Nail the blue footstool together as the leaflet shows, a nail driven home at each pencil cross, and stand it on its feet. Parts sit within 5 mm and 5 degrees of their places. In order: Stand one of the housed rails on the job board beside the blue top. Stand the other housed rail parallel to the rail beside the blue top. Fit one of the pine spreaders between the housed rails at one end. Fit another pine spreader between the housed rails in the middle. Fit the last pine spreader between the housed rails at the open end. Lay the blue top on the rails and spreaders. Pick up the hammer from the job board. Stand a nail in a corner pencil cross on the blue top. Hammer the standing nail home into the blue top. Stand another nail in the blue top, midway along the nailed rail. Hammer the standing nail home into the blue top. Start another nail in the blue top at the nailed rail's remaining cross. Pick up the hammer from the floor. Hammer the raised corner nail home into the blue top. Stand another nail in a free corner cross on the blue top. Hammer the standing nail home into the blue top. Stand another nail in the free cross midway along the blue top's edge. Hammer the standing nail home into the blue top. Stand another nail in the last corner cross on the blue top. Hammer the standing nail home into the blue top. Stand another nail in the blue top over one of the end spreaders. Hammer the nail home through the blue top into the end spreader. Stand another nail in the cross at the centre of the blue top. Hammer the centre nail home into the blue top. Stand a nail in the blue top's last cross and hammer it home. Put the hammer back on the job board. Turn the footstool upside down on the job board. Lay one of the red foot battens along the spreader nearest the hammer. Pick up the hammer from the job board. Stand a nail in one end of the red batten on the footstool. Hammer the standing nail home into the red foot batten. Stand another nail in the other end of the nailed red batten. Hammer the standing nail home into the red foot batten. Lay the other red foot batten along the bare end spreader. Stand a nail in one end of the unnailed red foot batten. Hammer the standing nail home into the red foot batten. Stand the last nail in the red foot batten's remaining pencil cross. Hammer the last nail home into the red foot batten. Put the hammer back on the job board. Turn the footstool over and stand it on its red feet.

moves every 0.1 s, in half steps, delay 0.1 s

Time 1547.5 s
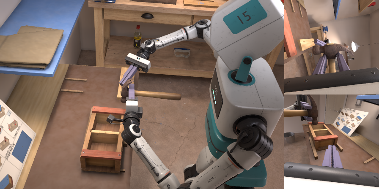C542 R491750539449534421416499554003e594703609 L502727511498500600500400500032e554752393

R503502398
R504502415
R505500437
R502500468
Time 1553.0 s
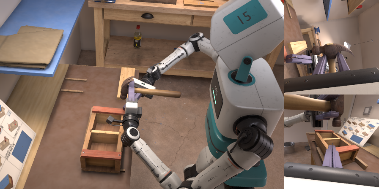C542 R496757508447517417415499553002e590721605 L503719512499487599507401488032e555754397

L491578497472498486500
hold
L500500500497500499500
hold
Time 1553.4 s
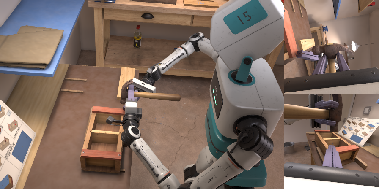C542 R496757508447518417416500554002e590721605 L502729511498500600500400500032e554752393

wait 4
L499500503
hold
hold
hold
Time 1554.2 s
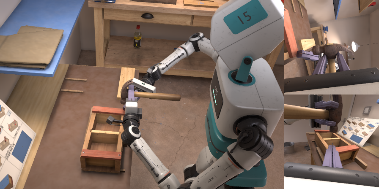C542 R496757508447518417416500554002e590721605 L502729512498500600500400500032e554752394

L506436500528502514500
L510384497550502526500
L507414496537500518500
L498496501508500499500
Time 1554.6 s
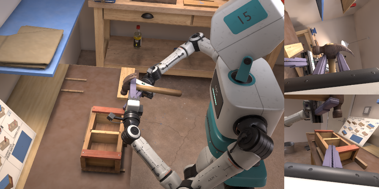C542 R496757508447518417416500554002e590721605 L504713511500477597512404477032e558757401

L485644519470502464500e503498478
L478732530448500441500e497492470
L493550504490498488500e501500491
L515336481535500544500e497500516
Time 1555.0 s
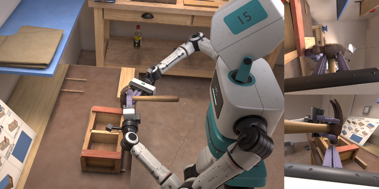C542 R496757508447518417416499554002e590720605 L502737514497493600493400493032e558757398

L514320479539500542500e493498523
L508446493510500512500
L484638516473500467500
L477732526450500442500
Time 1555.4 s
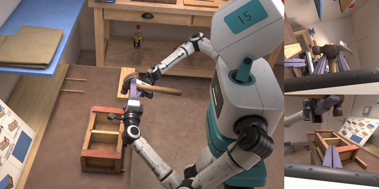C542 R496757508447518417416500554002e590721605 L502727513498487599501401487032e558757399

L495548504490500488500e501500491
L515344481530498541500e493496504
L509378481514500531500
L499526492471500495500
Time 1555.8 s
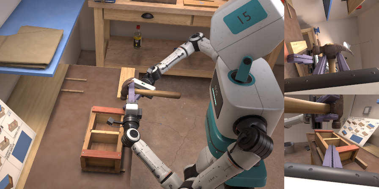C542 R496757508447517417416500554002e590721605 L503720512499486599507401486032e556755397

L491572497470498484500
L496526499
hold
hold
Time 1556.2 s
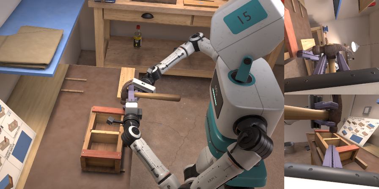C542 R496757508447518417416500554002e590721605 L502729511498500600500400500032e554752393

R500500500500500500500
hold
hold
hold
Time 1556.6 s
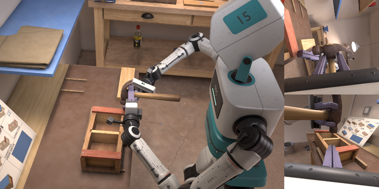C542 R496757508447518417416500554002e590721605 L502729511498500600500400500032e554752393

R500500500500500500512
hold
hold
hold
R503500501
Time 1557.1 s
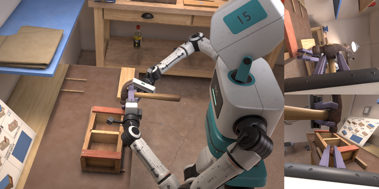C542 R496757508447518417416500554014e590721605 L502729511498500600500400500032e554752393

R504496505
R509490514
R518484530
R511486534502500499500
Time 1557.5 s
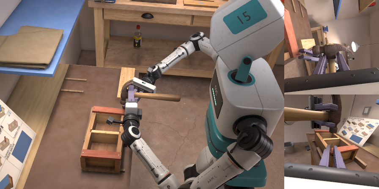C542 R498756510447518417416500554014e593718606 L502730511498500600500400500032e554752393

R471490515507500496500
R432496492512500492500
R412500480515500489500
R412502480515500489500
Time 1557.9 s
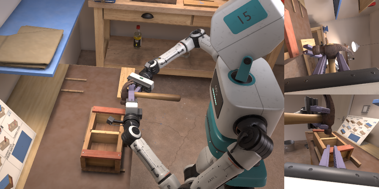C542 R489754512448525418416500554014e583714604 L502730511497500600500400500032e554752393

R428500483512500492500
R450506489509502495500
R475516493506502498500
R493520498
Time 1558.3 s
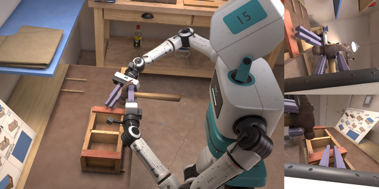C542 R475755509450534420416500554014e571711598 L502730511498500600500400500032e554752393

R500520500
R502514499
hold
R503512501
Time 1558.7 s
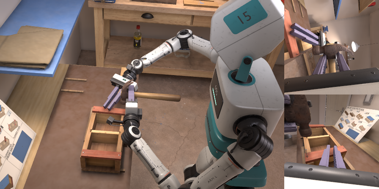C542 R475757508449533421416500554014e571713598 L502729511498500600500400500032e554752393

hold
hold
R503494501
R500478500501502497506
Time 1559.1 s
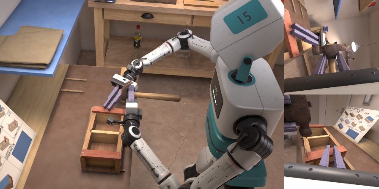C542 R475757509449534421416500554014e571713598 L502730511498500600500400500032e554752393

R496466499504506492500e490450503 L500498500
R497466499508512485513e486418502
R498462501510516478500e482398495 Le497500499
R496462501512520473508e483384485
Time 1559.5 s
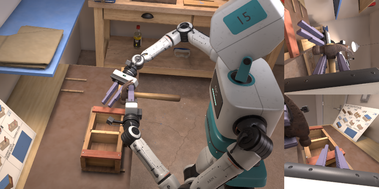C542 R474750508447543427421506561027e569698598 L502730511498500600500400500032e554753393

R494458502514522472500e480372469
R497458503514522472507e480364452
R495460506514522470500e487366439
R496458508514522470508e491384433
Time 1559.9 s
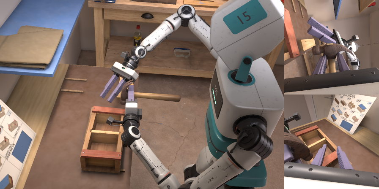C542 R473741509447560440434515573041e565670589 L502730511498500600500400500032e554752393

R497458505514522472500e498404434
R497460503514522472504e499424437
R497468503514522472500e494444441
R496478501512522473500e487462445
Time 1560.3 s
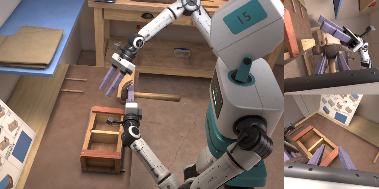C542 R472732510453576455450519585052e564653576 L502730511498500600500400500032e554752393

R493490498512522473500e477478447
R491500497512520473500e469492447
R492514496514520472500e463506449
R495524497514522472500e461514451
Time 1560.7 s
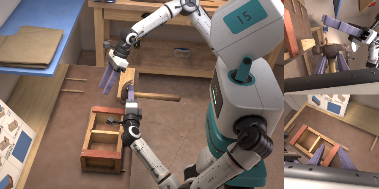C542 R471732510464588470469518593052e558651565 L502730511498500600500400500032e554752393

R497534499513522475500e460522454
R500544500513520475500e459532456
R503548501512520473500e455540458
R501548502512522473500e456546455
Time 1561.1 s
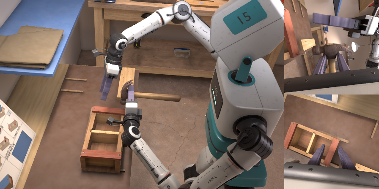C542 R470741510480597484487514598052e549658555 L502730511498500600500400500032e554752393

R501546502513522475500e458552454
R502544499513520475500e461558451
R504536499510516480500e466554460
R502528499508512485500e476548470
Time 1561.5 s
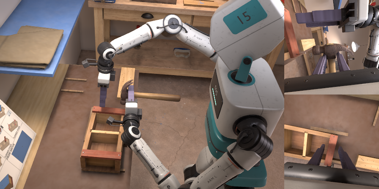C542 R471751510496600495504506600052e540670545 L502730511498500600500400500032e554752393

R501514502504506492500e486528483
R501504502501502497500
hold
hold
R503524497501498502497
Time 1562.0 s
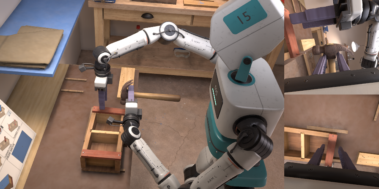C542 R471752510500600496507504600052e539674543 L502730511498500600500400500032e554752393

R507546496501496502500e495524516
R506550498e491536519
R502540499e492532513
R500522500e495518506
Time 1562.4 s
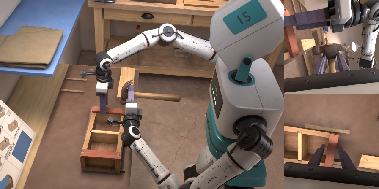C542 R472761510500600497506503600049e537679546 L502730511498500600500400500032e554752393

hold
R500500500
hold
hold
hold
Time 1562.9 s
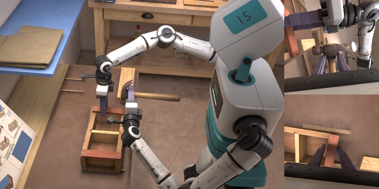C542 R472763510499600497506503600049e537680546 L502730511498500600500400500032e554752393

R500498500500500500460
R500498500500500500460
R502500499500500500460
R502500499
R500500500500500500490
R500500500500500500490
R500498500500500500490
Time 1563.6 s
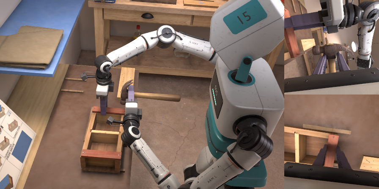C542 R472763510499600497506503600034e537680546 L502730511498500600500400500032e554752393

R498498501
R496498501
R498498501
hold
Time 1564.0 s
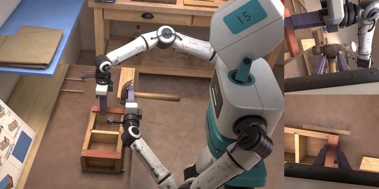C542 R471763510499600497506503600034e537681546 L502730511498500600500400500032e554752393

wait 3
R501500497500498500500
R501500497500496500500
R501502497
R500504500
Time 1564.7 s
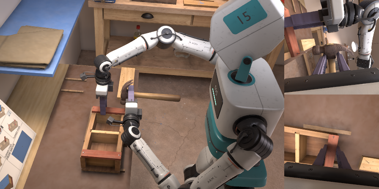C542 R471763509499600497504503600034e537681545 L502730511498500600500400500032e554752393

R500506500
R500508500
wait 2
R500512500
R500516500
hold
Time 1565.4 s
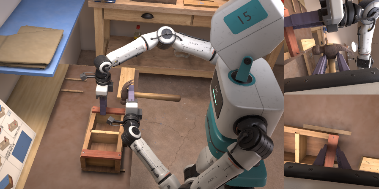C542 R471763509499600497504503600034e537681545 L502729511498500600500400500032e554752393

hold
hold
L495438512528480514500
L493384519551462528500
L495410512538470521500
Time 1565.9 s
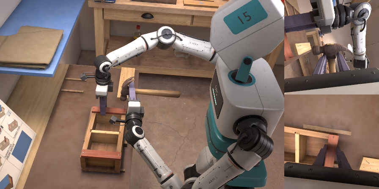C542 R471763509499600497504503600034e537681545 L502717514485480597512402482032e560759398

L493492504508488499500
L480644515478500457500
L476734522462502432500
L495552504492500488500e503500491
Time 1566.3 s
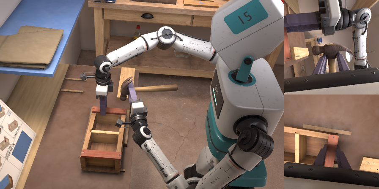C542 R471763509499600497504503600034e537681545 L498738516477493597490401490032e563760397

L518336484524500549500e495500516
L515318481531498551500e493502525
L505448494509500514500e495498506
L483640514479500460500
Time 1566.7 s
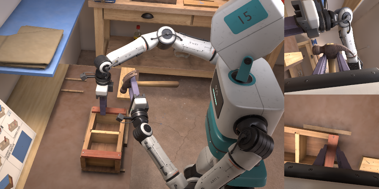C542 R471763509499600497504503600034e537681545 L501716514480477595514403479032e562760398

L474732525464500432500
L493552504493500483500
L517336482524500549500
L515318481529500552500e493502523
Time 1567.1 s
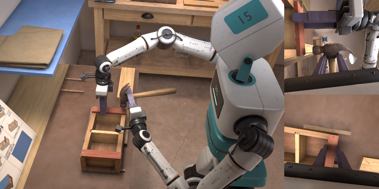C542 R471763509499600497504503600034e537681545 L500724515478482596506402483031e563761398

L505446494509500514500e492496502
L481638514480500462500
L476732524462500434500
L494550502493500485500
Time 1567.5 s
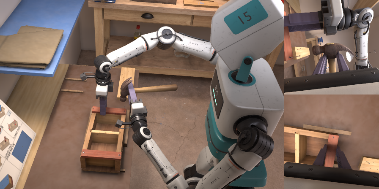C542 R471763509499600497504503600034e537681545 L498739517477493597490401491031e562760396

L517340482525500547500
L515318481531498551500e495504525
L505444494507500515500
L481638514480500462500
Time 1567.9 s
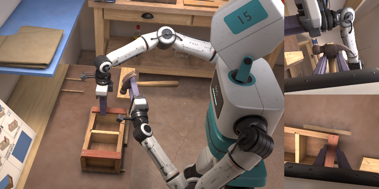C542 R471763509499600497504503600034e537681545 L501717514480478595512403480031e561760398

L474732523464500434500
L495548504494500487500e504500492
L517348482518500545500e490494503
L513382481505500534500e474474477
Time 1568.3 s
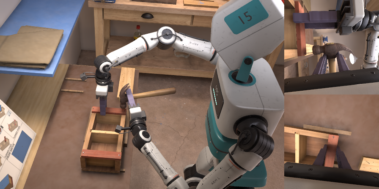C542 R471763509499600497504503600034e537681545 L500726515478484596504401485031e562760397

L505532488470500493500e457444436
L493576492473498481500e479462454
L497528497
hold
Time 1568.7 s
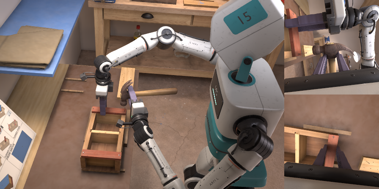C542 R471763509499600497504503600034e537681545 L500732513477500597499400499031e557752388

hold
L499448503524502516500e532546549
L501400502549502529500e568586609
L499412498548500525500e561568607
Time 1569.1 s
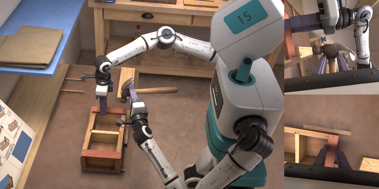C542 R471763509499600497504503600034e537681545 L501722514480481596510402482031e564761399

L496458495525498511500e530528554
L490568507493498479500
L481720527463500436500
L486666517473500454500
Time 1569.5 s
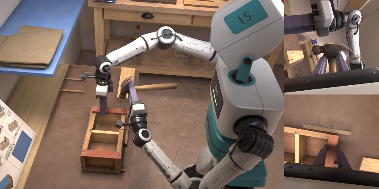C542 R471763509499600497504503600034e537681545 L499738516476487596493401485031e569765401

L505408488517500526500
L512328479528500554500
L510360484522500537500
L497540503494500487500e501498483
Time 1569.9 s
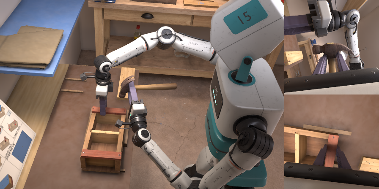C542 R471763509499600497504503600034e537681545 L501717513480471594514405474031e567765406

L483714524467500437500e508498458
L486662517475500455500
L505404490515500529500
L512324479528500554500
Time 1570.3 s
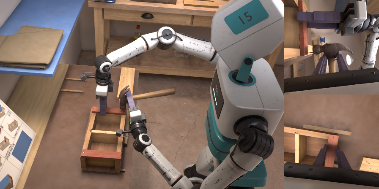C542 R471763509499600497504503600034e537681545 L499734515477483596499402482031e569765402

L510358484524500536500
L495540504494500487500
L483714524465500438500e510498459
L488662516475500455500e507498468
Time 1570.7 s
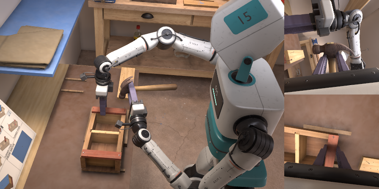C542 R471763509499600497504503600034e537681545 L499739516476488596493401485031e568765401

L507404487517500528500
L512320479528500554500
L508358485522498537500
L495540504494500489500
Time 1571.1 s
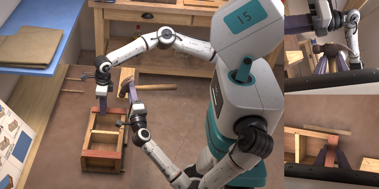C542 R471763509499600497504503600034e537681545 L501717513480471594514404474030e567765405

L483714524467500437500
L488660516475500453500e507498470
L507402489517500528500e495498512
L512316477531500557500
